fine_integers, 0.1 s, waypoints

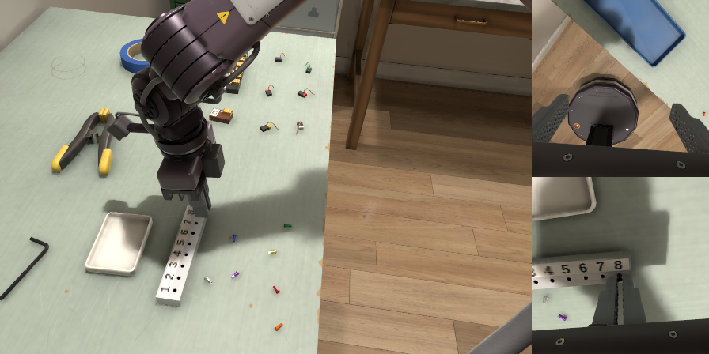R 421 -532 35, -11 8 -99, -61 -80 0, 5. L 522 -84 228, 0 0 -100, 0 -100 0, 110. Camera 569 -122 545, -37 -59 -72, -87 49 5
42115,-53204,3458,-29335,9898,1960,518,52243,-8386,22812,-31401,20,15,11000

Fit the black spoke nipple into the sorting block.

42112,-53258,3360,-29336,9900,1963,486,52225,-8394,22859,-31413,15,0,11000
